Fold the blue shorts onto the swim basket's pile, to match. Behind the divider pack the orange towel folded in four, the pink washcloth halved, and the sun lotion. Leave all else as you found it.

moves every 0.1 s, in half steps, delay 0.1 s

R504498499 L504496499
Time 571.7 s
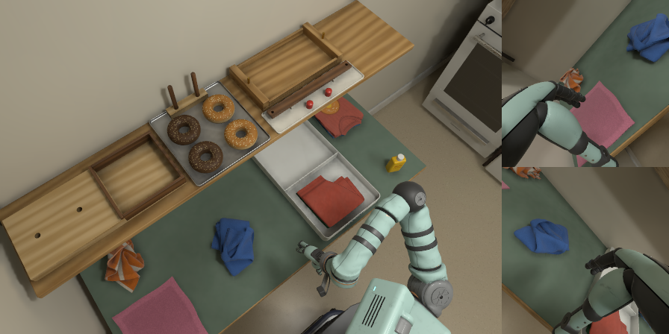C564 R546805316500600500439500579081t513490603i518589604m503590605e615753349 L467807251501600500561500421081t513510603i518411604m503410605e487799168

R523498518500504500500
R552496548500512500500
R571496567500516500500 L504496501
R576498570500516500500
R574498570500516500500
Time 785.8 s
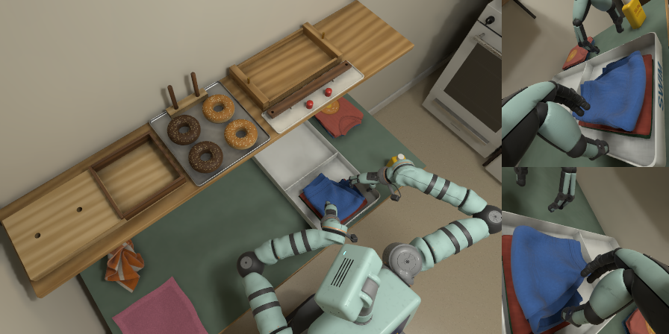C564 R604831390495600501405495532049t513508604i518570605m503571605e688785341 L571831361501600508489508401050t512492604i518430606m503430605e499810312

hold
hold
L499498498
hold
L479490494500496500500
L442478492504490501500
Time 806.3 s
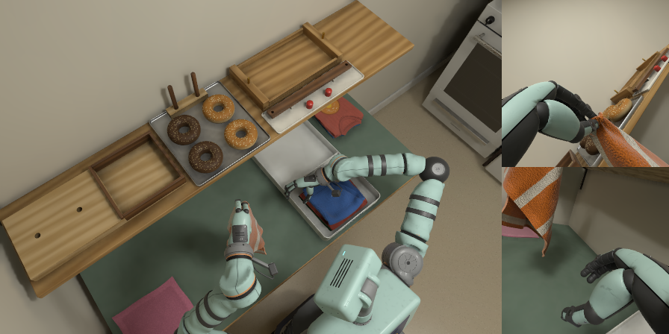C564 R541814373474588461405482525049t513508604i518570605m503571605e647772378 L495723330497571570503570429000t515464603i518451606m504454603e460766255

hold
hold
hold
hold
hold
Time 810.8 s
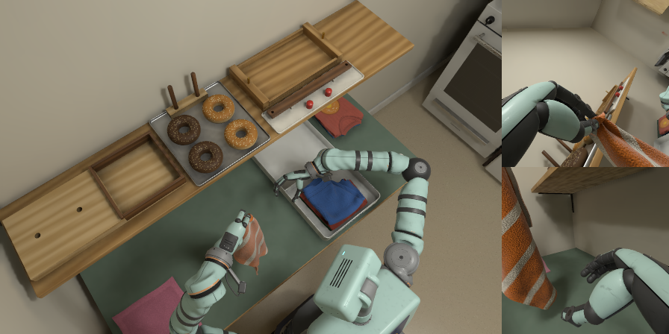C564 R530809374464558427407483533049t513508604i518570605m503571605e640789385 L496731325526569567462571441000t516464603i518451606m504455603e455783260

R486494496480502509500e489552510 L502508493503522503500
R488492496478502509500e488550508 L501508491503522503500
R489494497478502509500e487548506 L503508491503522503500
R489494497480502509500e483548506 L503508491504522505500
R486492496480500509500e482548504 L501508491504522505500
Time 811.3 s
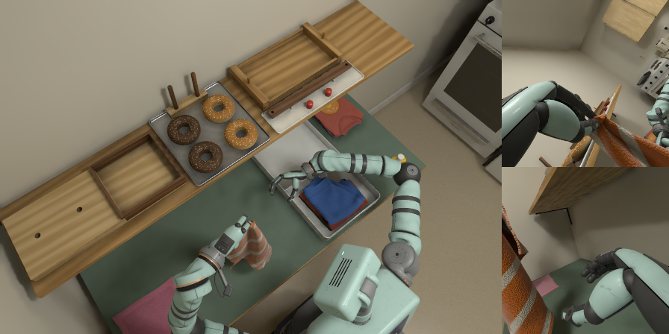C564 R526807373459539418409483538049t513508604i518570605m503571605e637802387 L496734323537568563448572453000t516463603i518451606m504455603e455788265

R486494496480502509500e482548502 L499510492503522503500
R488496496482502508500e484546501 L502508493503520503500
R494496496487500506500 L503504495501512504500
hold
L503496497500502500500
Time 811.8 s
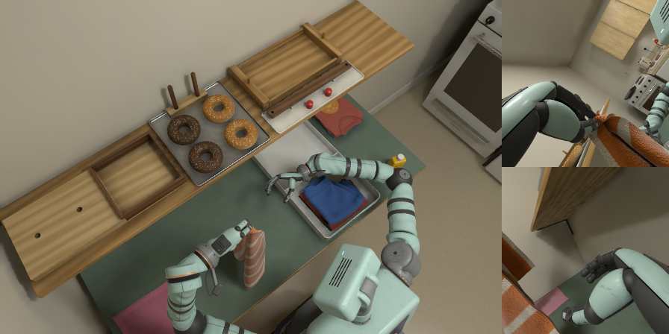C564 R523806373457525413410483540049t513508604i518570605m503571605e635810387 L496736322543568559440571462000t516463603i518451606m504455603e456790267

hold
hold
hold
hold
hold
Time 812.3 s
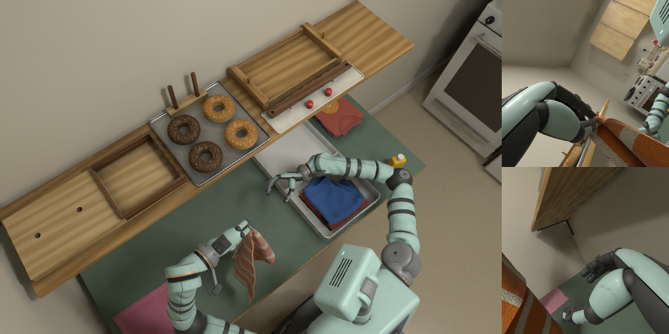C564 R523806372457525413410483540049t513508604i518570605m503571605e635810387 L496736322544568559440571463000t516463603i518451606m504455603e456791268

R501496497
hold
hold
hold
hold
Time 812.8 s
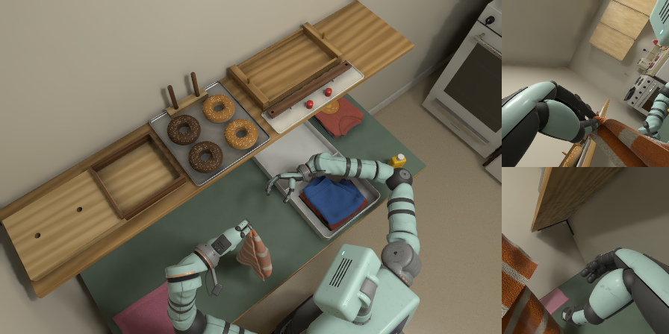C564 R523806372457525413410483540049t513508604i518570605m503571605e635810387 L496736322544568559440571463000t516463603i518451606m504455603e456791268

hold
hold
hold
hold
hold
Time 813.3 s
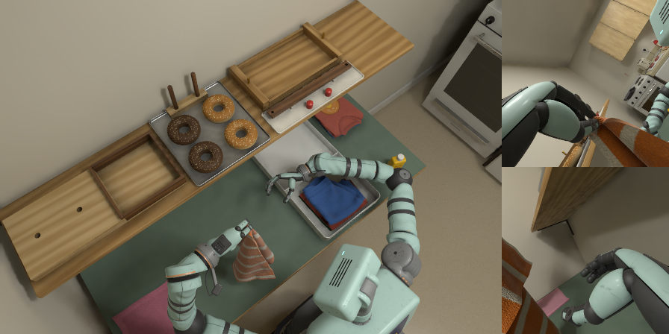C564 R523806372457525413410483540049t513508604i518570605m503571605e635810387 L496736322544568559440571463000t516463603i518451606m504455603e456791268

hold
hold
hold
hold
hold
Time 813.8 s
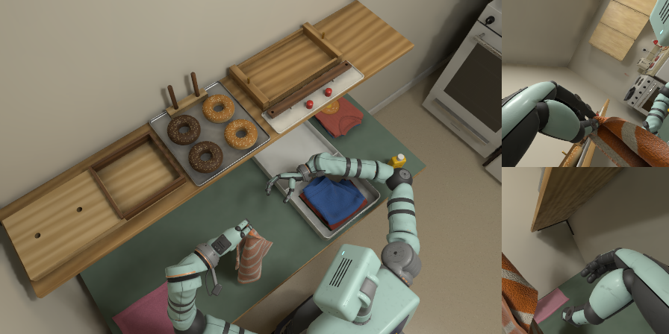C564 R523806372457525413410483540049t513508604i518570605m503571605e635810387 L496736322544568559440571463000t516463603i518451606m504455603e456791268

hold
hold
hold
hold
hold
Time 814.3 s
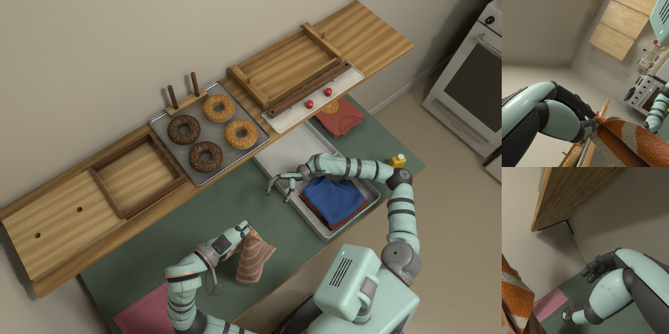C564 R523806372457525413410483540049t513508604i518570605m503571605e635810387 L496736322544568559440571463000t516463603i518451606m504455603e456791268

hold
hold
hold
hold
hold
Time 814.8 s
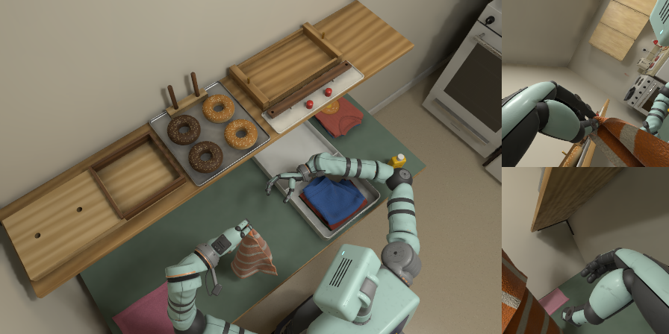C564 R523806372457525413410483540049t513508604i518570605m503571605e635810387 L496736322544568559440571463000t516463603i518451606m504455603e456791268

hold
hold
hold
hold
hold
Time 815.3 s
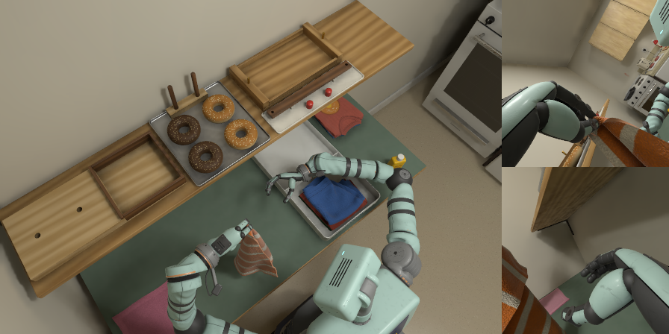C564 R523806372457525413410483540049t513508604i518570605m503571605e635810387 L496736322544568559440571463000t516463603i518451606m504455603e456791268

hold
hold
hold
hold
hold
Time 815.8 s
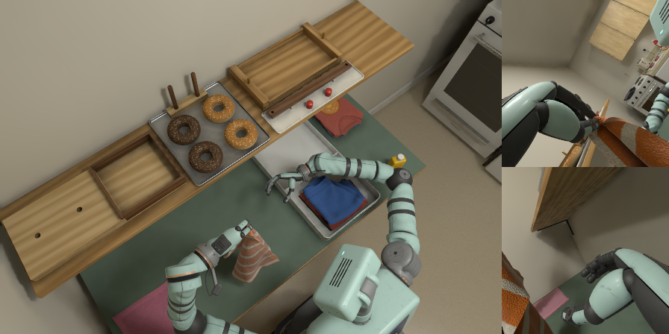C564 R523806372457525413410483540049t513508604i518570605m503571605e635810387 L496736322544568559440571463000t516463603i518451606m504455603e456791268

hold
hold
hold
hold
hold
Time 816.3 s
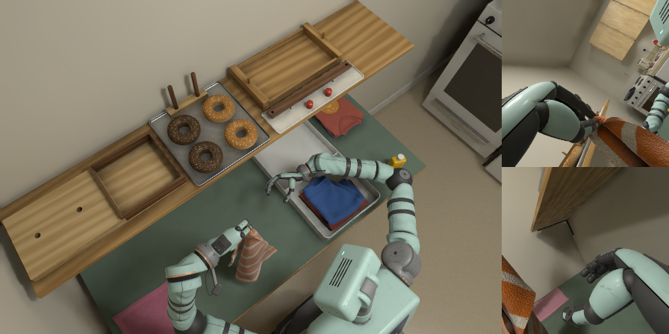C564 R523806372457525413410483540049t513508604i518570605m503571605e635810387 L496736322544568559440571463000t516463603i518451606m504455603e456791268

hold
hold
hold
hold
hold
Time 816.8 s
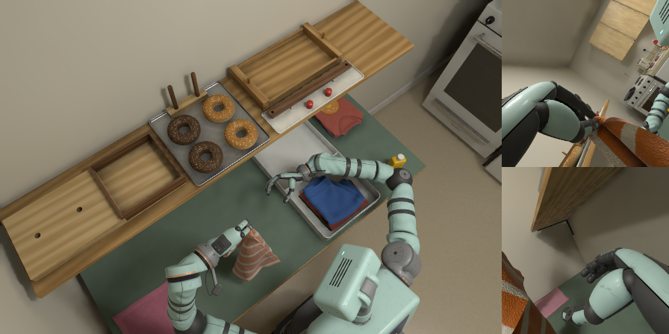C564 R523806372457525413410483540049t513508604i518570605m503571605e635810387 L496736322544568559440571463000t516463603i518451606m504455603e456791268

hold
hold
hold
hold
hold
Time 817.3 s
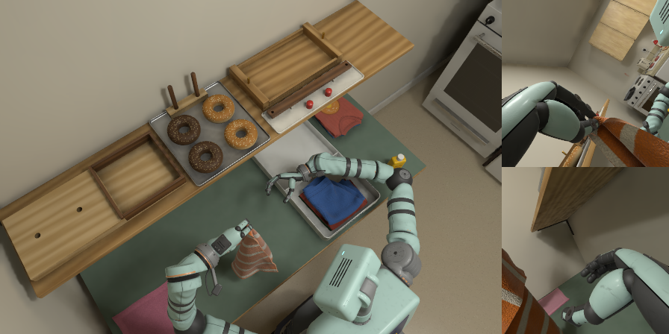C564 R523806372457525413410483540049t513508604i518570605m503571605e635810387 L496736322544568559440571463000t516463603i518451606m504455603e456791268

hold
hold
hold
hold
hold
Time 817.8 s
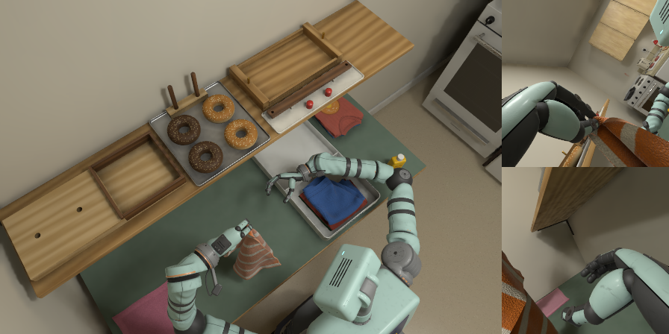C564 R523806372457525413410483540049t513508604i518570605m503571605e635810387 L496736322544568559440571463000t516463603i518451606m504455603e456791268

hold
hold
hold
hold
hold
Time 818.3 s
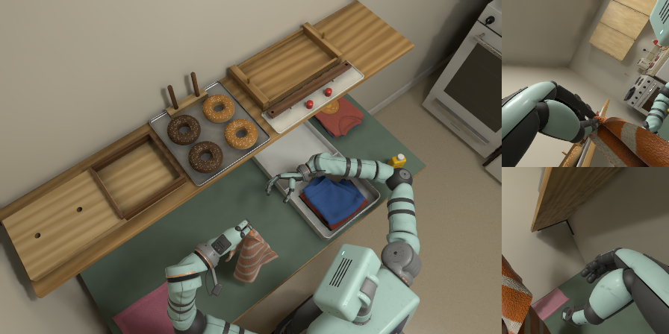C564 R523806372457525413410483540049t513508604i518570605m503571605e635810387 L496736322544568559440571463000t516463603i518451606m504455603e456791268

hold
hold
hold
hold
hold
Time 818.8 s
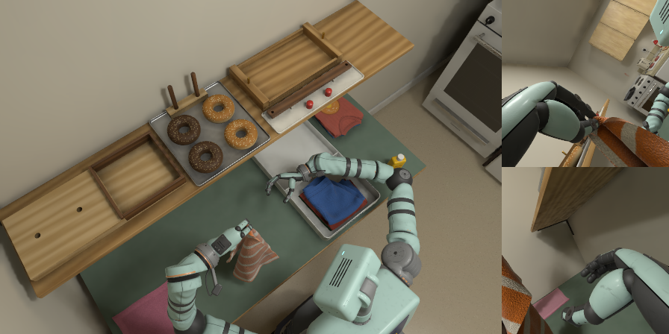C564 R523806372457525413410483540049t513508604i518570605m503571605e635810387 L496736322544568559440571463000t516463603i518451606m504455603e456791268

hold
hold
hold
hold
hold
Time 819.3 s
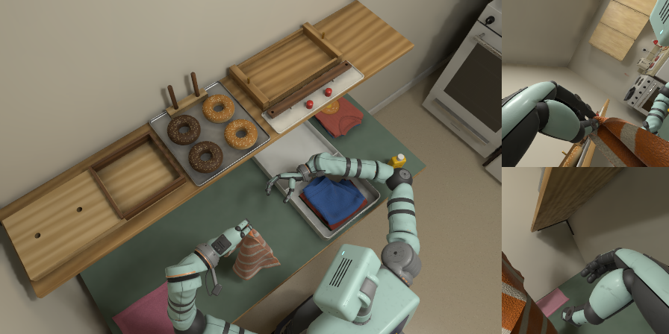C564 R523806372457525413410483540049t513508604i518570605m503571605e635810387 L496736322544568559440571463000t516463603i518451606m504455603e456791268

hold
hold
hold
hold
hold
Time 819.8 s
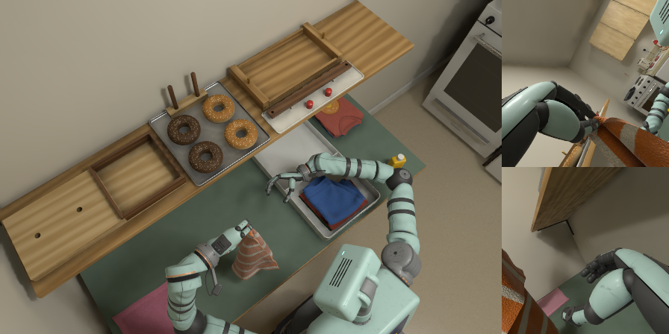C564 R523806372457525413410483540049t513508604i518570605m503571605e635810387 L496736322544568559440571463000t516463603i518451606m504455603e456791268

hold
hold
hold
hold
hold
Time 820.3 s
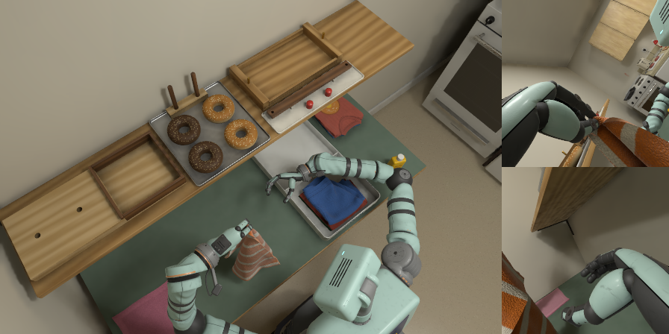C564 R523806372457525413410483540049t513508604i518570605m503571605e635810387 L496736322544568559440571463000t516463603i518451606m504455603e456791268

hold
hold
hold
hold
hold
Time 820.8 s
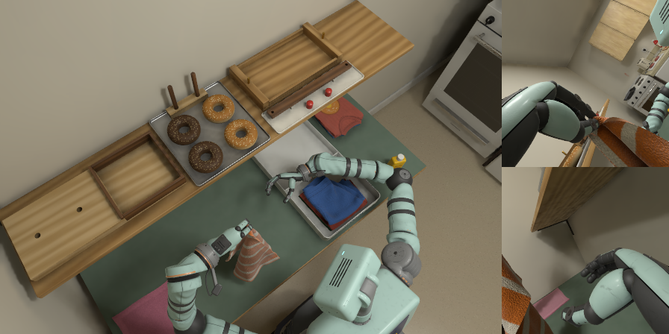C564 R523806372457525413410483540049t513508604i518570605m503571605e635810387 L496736322544568559440571463000t516463603i518451606m504455603e456791268

hold
hold
hold
hold
hold
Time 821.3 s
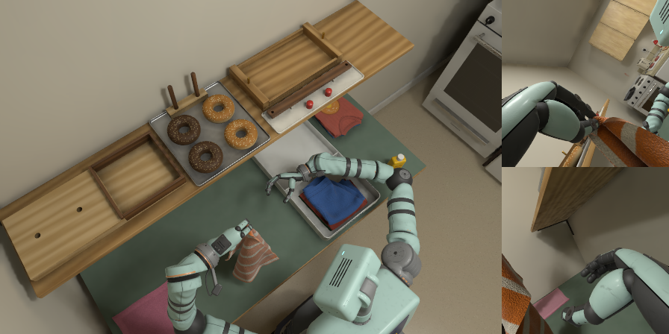C564 R523806372457525413410483540049t513508604i518570605m503571605e635810387 L496736322544568559440571463000t516463603i518451606m504455603e456791268

hold
hold
hold
hold
hold
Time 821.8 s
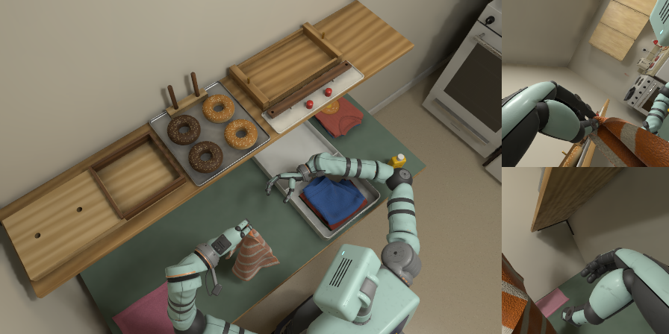C564 R523806372457525413410483540049t513508604i518570605m503571605e635810387 L496736322544568559440571463000t516463603i518451606m504455603e456791268

hold
hold
hold
hold
hold
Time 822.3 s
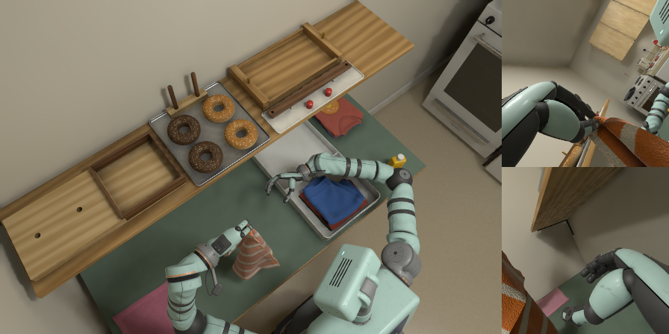C564 R523806372457525413410483540049t513508604i518570605m503571605e635810387 L496736322544568559440571463000t516463603i518451606m504455603e456791268

hold
hold
hold
hold
hold
hold
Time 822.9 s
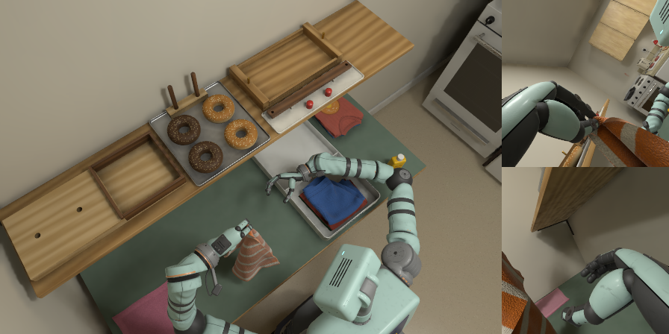C564 R523806372457525413410483540049t513508604i518570605m503571605e635810387 L496736322544568559440571463000t516463603i518451606m504455603e456791268

hold
hold
hold
hold
hold
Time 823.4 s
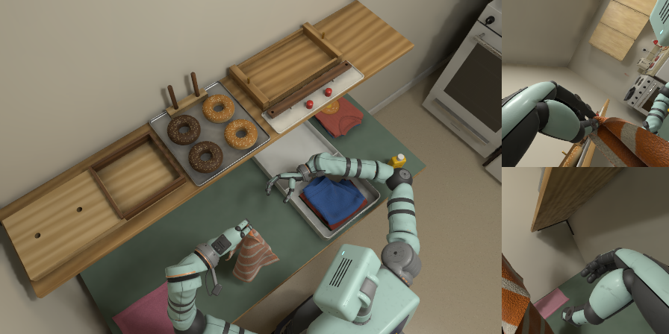C564 R523806372457525413410483540049t513508604i518570605m503571605e635810387 L496736322544568559440571463000t516463603i518451606m504455603e456791268

hold
hold
hold
hold
hold
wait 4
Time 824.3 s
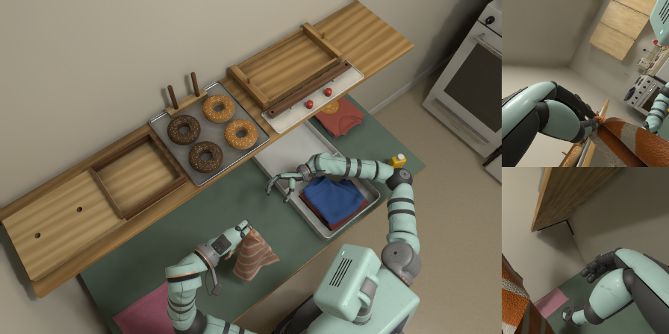C564 R523806372457525413410483540049t513508604i518570605m503571605e635810387 L496736322544568559440571463000t516463603i518451606m504455603e456791268

hold
hold
hold
hold
hold
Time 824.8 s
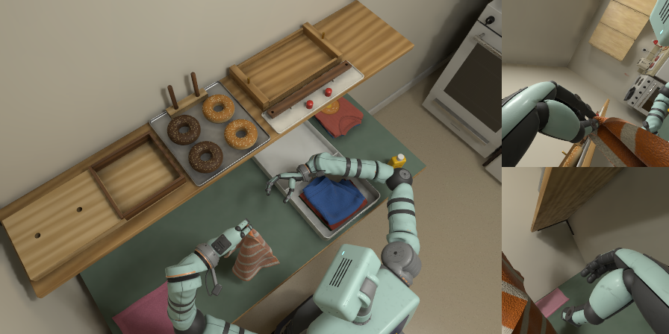C564 R523806372457525413410483540049t513508604i518570605m503571605e635810387 L496736322544568559440571463000t516463603i518451606m504455603e456791268

hold
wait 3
Re493518498
Re488542496
Re481558494
R499498498e478564490
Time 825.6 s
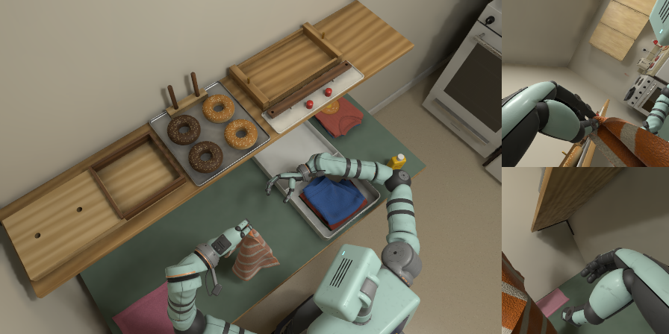C564 R523806372457525413410483540049t513508604i518570605m503571605e633818386 L496736322544568559440571463000t516463603i518451606m504455603e456791268

Re473566488
Re473558488
hold
hold
hold
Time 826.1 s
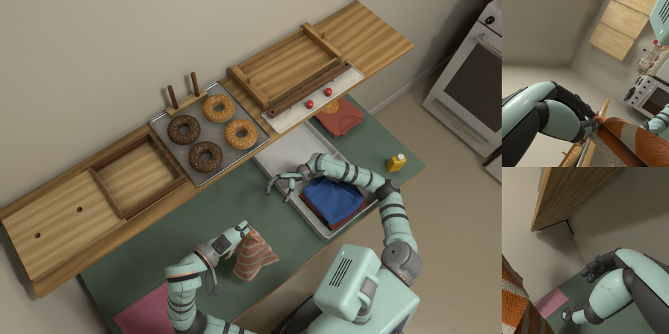C564 R523806372456525414410483540049t513508604i518570605m503571605e629828384 L496736322544568559440571463000t516463603i518451606m504455603e456791268

hold
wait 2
R501498497 L497492497499494498500
R500500494500502500500 L494488496499488498500
R499500492 L494486496499488498500
R499500492499502498500 L495486497501488496500
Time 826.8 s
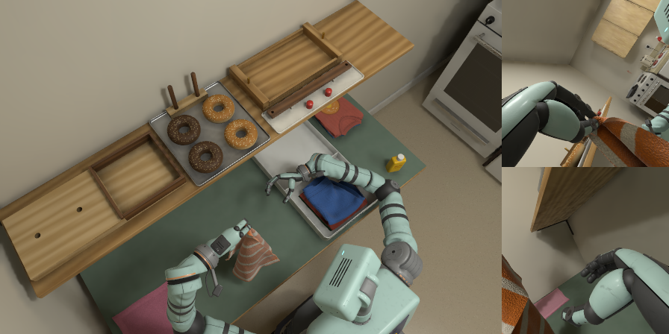C564 R523807372456525414410483541049t513508604i518570605m503571605e629828384 L495735321541568561443571459000t516463603i518451606m504455603e455789266

R498500494 L495486497501488496500
R498500494 L495486497499488498500
R500500494 L495486497499486498500
R500500494499502498500 L495486497499486496500
R500500494 L495486497499488496500
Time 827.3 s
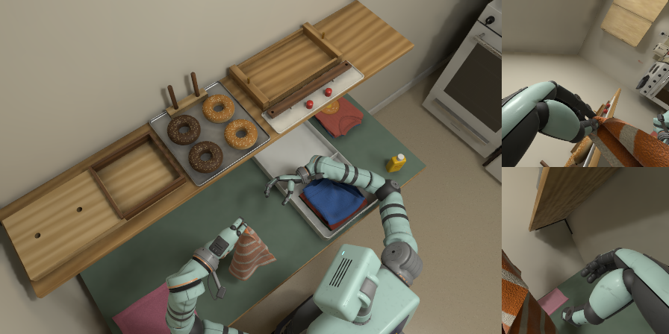C564 R522807371455525414411484542049t513508604i518570605m503571605e630828384 L493732322536567565451573452000t516463603i518451606m504455603e454787262

R500498494 L494488496501488497500
R498500494 L495488497501488497500
R497500492499502498500 L495486497499488496500
R499500492 L495486497499488496500
R500498494 L495486497499486498500
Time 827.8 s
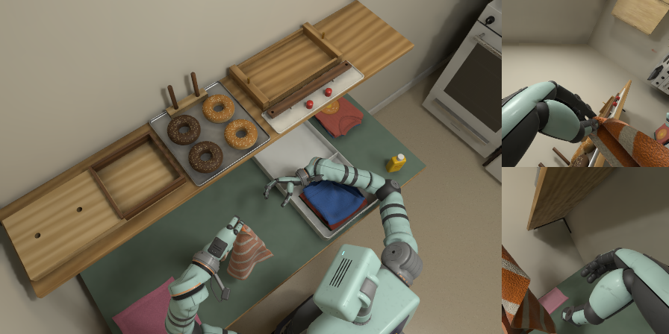C564 R521808369454525415411486543049t513508604i518570605m503571605e630827384 L491729321530566568459574446000t516463603i518451606m504455603e454784259

R500500494 L495486497499486498500
R500500494497502499500 L495486497499488498500
R498500494 L495486497501488497500
R498498494 L495486497501488496500
R499498492500502500500 L495486497499488496500
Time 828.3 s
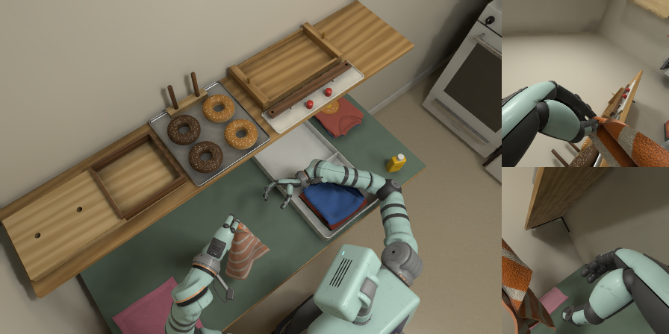C564 R520809368454524415411487544049t513508604i518570605m503571605e630828384 L489726322523566571468575442000t516463603i518451606m504455603e454781256

R499500492 L495486497499488498500
R500500494499500498500 L497486497499486498500
R498500494 L497486497499486496500
R498500494499502498500 L495486497499488496500
R500500494 L495486497501488497500
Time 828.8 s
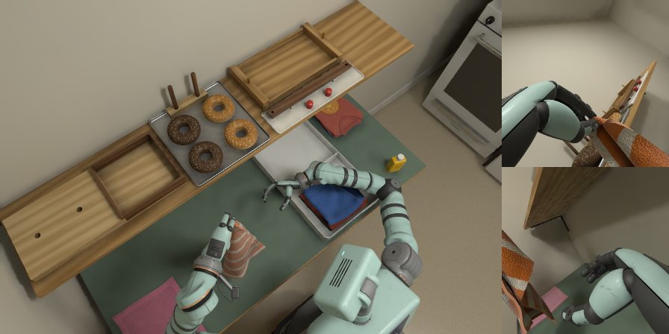C564 R520810366453524415412488545049t513508604i518570605m503571605e630827385 L486723321517566573478575437000t515463603i518451606m504454603e455777253

R500500494 L495488497501488497500
R500500494500502500500 L494486496499488498500
R499498492 L495486497499486498500
R499498492497500499500 L495486497499488496500
R498500494 L495486497499488496500
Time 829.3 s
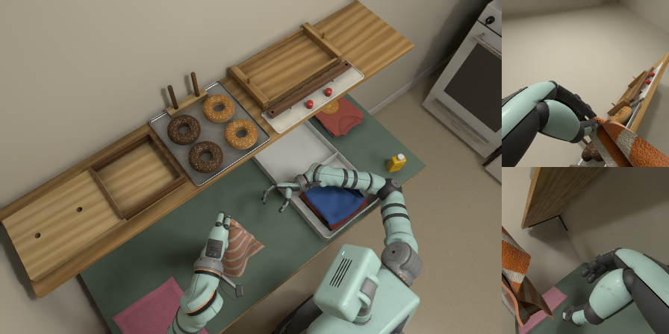C564 R519810365452524416412489547049t513508604i518570605m503571605e630827385 L484720321510566574488575435000t515463603i518451606m504454603e456774251

R498500494499502498500 L495486497499486498500
R500500494 L495486497501486497500
R500498494 L497486497501488497500
L499490498499494498500
R501498497
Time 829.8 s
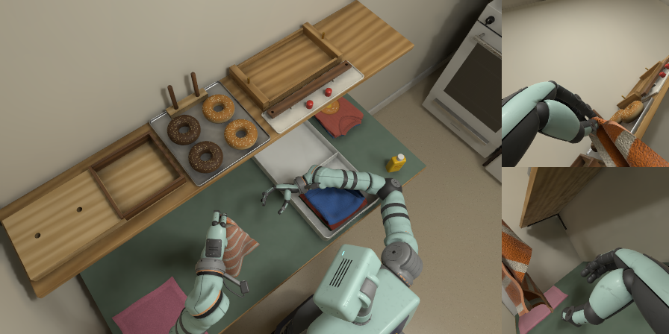C564 R518811364452524416412491547049t513508604i518570605m503571605e630826385 L482717321503566575497575434000t515463603i518451606m504454604e457770249

hold
hold
hold
hold
L503496497
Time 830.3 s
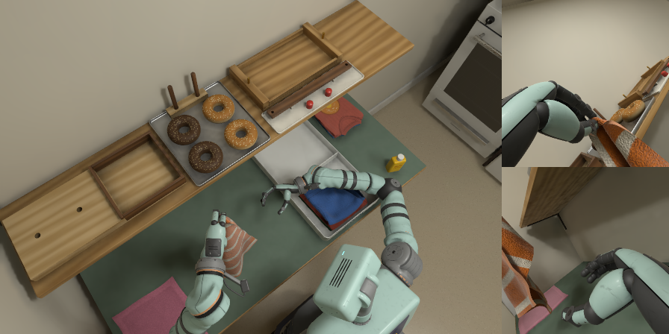C564 R518811364452524416412491547049t513508604i518570605m503571605e630826385 L482717321503567574498574433000t515463603i518451606m504454604e457770249

L505496496
hold
hold
hold
hold
